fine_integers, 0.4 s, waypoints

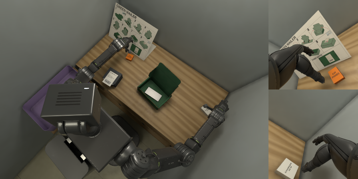R 690 -400 208, 26 -4 -97, 96 -14 26, 80, tips 13 -7 104, 20 85 105, 5 86 105, -8 34 55, -18 33 50. L 604 368 205, 13 4 -99, -94 -31 -14, 79, tips 12 7 104, 20 -85 105, 5 -85 106, -8 -33 56, -18 -33 50. Base. Camera 131 -141 1223, 23 22 -95, 70 -72 1
69047,-40049,20838,22194,19170,2539,7951,1266,-670,10414,1989,8514,10531,538,8567,10494,-800,3364,5520,-1804,3292,4978,60438,36773,20541,-24517,17742,-1211,7869,1224,667,10436,1999,-8462,10525,506,-8462,10565,-835,-3345,5567,-1831,-3317,5016,0,0,0

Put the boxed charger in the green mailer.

69099,-40066,10253,22190,19164,2546,7949,1261,-671,10412,1993,8518,10530,542,8626,10498,-803,3356,5517,-1786,3298,4954,60441,36818,9948,-24518,17742,-1209,7875,1224,682,10475,1997,-8478,10521,503,-8479,10564,-839,-3407,5543,-1819,-3318,5022,1,-6,-1
